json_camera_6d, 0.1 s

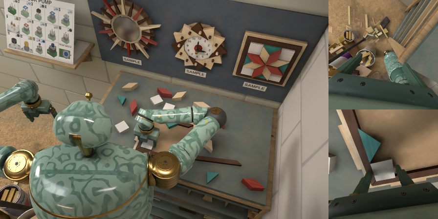R -80 161 1231, -1 61 79, 95 26 -18, 64. L -570 47 1201, -1 61 79, 100 2 -1, 110. Base. Camera 1136, 1 -61 -79
{"right": {"position": [-0.080, 0.161, 1.231], "rotation": [0.315, -0.752, 0.579, 0.949, 0.255, -0.184], "gripper": 0.064}, "left": {"position": [-0.570, 0.047, 1.201], "rotation": [0.018, -0.792, 0.610, 1.000, 0.018, -0.005], "gripper": 0.110}, "base": [0.000, 0.000, 0.000]}

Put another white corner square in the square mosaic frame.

{"right": {"position": [-0.086, 0.150, 1.224], "rotation": [0.343, -0.741, 0.577, 0.939, 0.278, -0.201], "gripper": 0.064}, "left": {"position": [-0.570, 0.047, 1.202], "rotation": [0.018, -0.792, 0.610, 1.000, 0.018, -0.005], "gripper": 0.110}, "base": [0.000, 0.000, 0.000]}
